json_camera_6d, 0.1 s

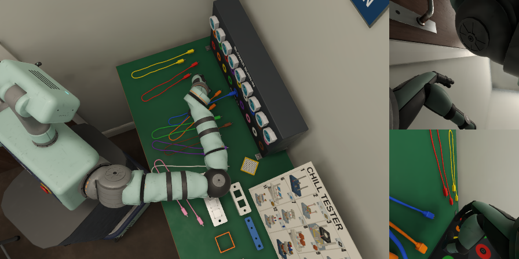R 49 -185 1123, 55 -6 83, -50 -83 27, 15, tips 14 20 90, 14 58 92, 5 37 63. L -518 -187 982, 69 -28 -67, 62 70 35, 81, tips 13 10 103, 18 -89 104, 3 -90 105. Base. Camera 1875, 0 -31 -95
{"right": {"position": [0.049, -0.185, 1.123], "rotation": [-0.671, 0.561, 0.485, -0.495, -0.826, 0.270], "gripper": 0.015, "thumb": [0.014, 0.020, 0.090], "index": [0.014, 0.058, 0.092], "middle": [0.005, 0.037, 0.063]}, "left": {"position": [-0.518, -0.187, 0.982], "rotation": [-0.374, 0.653, -0.659, 0.619, 0.705, 0.347], "gripper": 0.081, "thumb": [0.013, 0.010, 0.103], "index": [0.018, -0.089, 0.104], "middle": [0.003, -0.090, 0.105]}, "base": [0.000, 0.000, 0.000]}

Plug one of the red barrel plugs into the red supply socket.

{"right": {"position": [0.009, -0.216, 1.137], "rotation": [-0.631, 0.617, 0.470, -0.573, -0.779, 0.254], "gripper": 0.015, "thumb": [0.014, 0.020, 0.090], "index": [0.014, 0.059, 0.092], "middle": [0.005, 0.037, 0.063]}, "left": {"position": [-0.518, -0.187, 0.982], "rotation": [-0.374, 0.653, -0.658, 0.619, 0.705, 0.348], "gripper": 0.081, "thumb": [0.013, 0.010, 0.103], "index": [0.018, -0.089, 0.104], "middle": [0.003, -0.090, 0.105]}, "base": [0.000, 0.000, 0.000]}
